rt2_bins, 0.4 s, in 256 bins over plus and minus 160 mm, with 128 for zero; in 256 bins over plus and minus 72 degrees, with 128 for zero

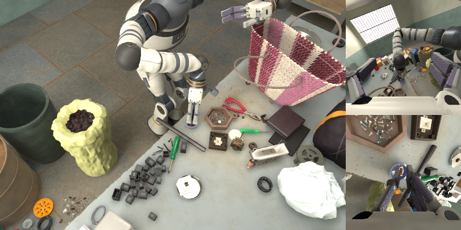R 402 -281 42, 23 -35 -91, 50 -76 42, 14. L 351 -25 337, -33 -94 -7, -87 33 -37, 120. Camera 756 -812 975, -37 43 -82, 75 66 1

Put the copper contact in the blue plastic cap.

0 114 116 175 128 128 128 140 128 128 128 128 128 128 0
